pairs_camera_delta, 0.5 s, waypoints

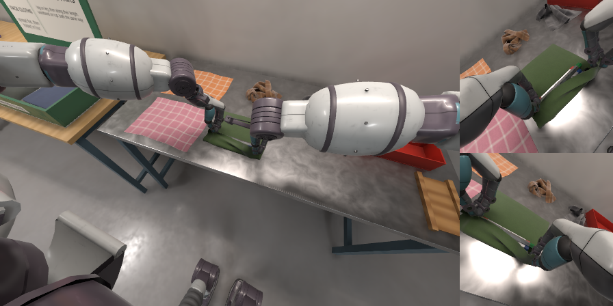R 101 -16 631, -8 66 75, 41 -66 63, 0, tips 19 50 154, 32 63 155, 4 62 154. L -68 -102 698, -6 77 64, -63 47 -62, 0, tips 21 -57 150, 26 -69 154, 5 -66 153. Base. Head 24 57. Camera 584, 0 -54 -84

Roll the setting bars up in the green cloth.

R: position x=+3 y=-5 z=+3 rotation rx=-1.3 ry=-1.3 rz=-0.8 thumb thumb_x=+6 thumb_y=+37 thumb_z=-16 index index_x=-4 index_y=-24 index_z=-11 middle middle_x=+3 middle_y=-11 middle_z=-6 | L: position x=+0 y=+0 z=+0 thumb thumb_x=+4 thumb_y=-21 thumb_z=-9 index index_x=+2 index_y=+20 index_z=-9 middle middle_x=+1 middle_y=+7 middle_z=-3 | head pan=-0.1 tilt=+0.0
